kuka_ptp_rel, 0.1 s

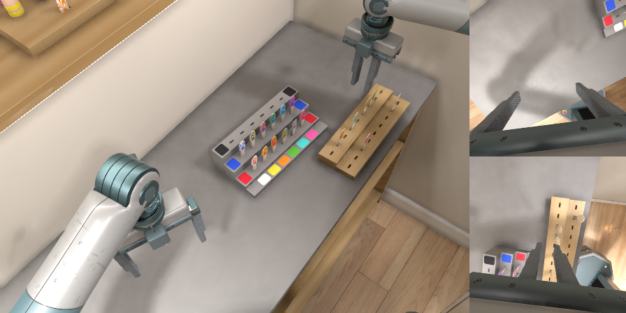R joints 59 40 -63 81 66 -91 -75, 672 -316 147, 1 0 -100, -94 -35 -1, 28. L joints 45 56 -52 125 70 -102 59, 471 315 213, 0 0 -100, 0 -100 0, 128. Torso joints 846. Base. Camera 123 288 952, 53 -21 -82, -47 -88 -8

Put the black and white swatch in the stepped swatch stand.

R: PTP_REL {A1 -0.99, A2 2.26, A3 0.45, A4 1.06, A5 0.42, A6 0.76, A7 -1.39}
